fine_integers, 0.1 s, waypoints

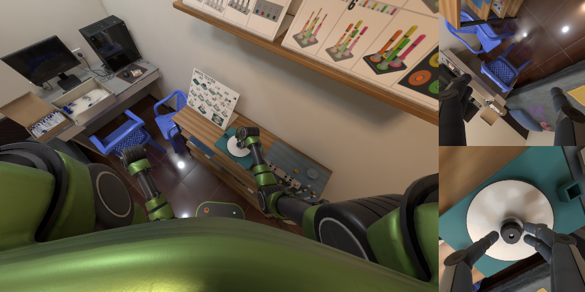R 566 -99 89, -3 -2 -100, -89 -44 4, 40, tips 0 -30 145, 12 27 147, -12 27 147. L 327 462 215, 42 39 -82, -90 5 -44, 126, tips 0 75 145, 12 -74 147, -12 -74 147. Base. Camera 95 6 981, 44 4 -90, 8 -100 0
56565,-9880,8881,26409,-16372,-293,3991,0,-3028,14521,1151,2681,14651,-1152,2666,14672,32668,46165,21477,-18284,17535,-504,12610,0,7516,14544,1151,-7405,14655,-1152,-7404,14655,0,0,0

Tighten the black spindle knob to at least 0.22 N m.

56661,-9841,9413,26790,-15816,-190,4113,0,-2974,14537,1151,2600,14560,-1151,2685,14679,32668,46166,21485,-18207,17605,-582,12610,0,7519,14542,1151,-7410,14652,-1151,-7410,14652,54,37,-1
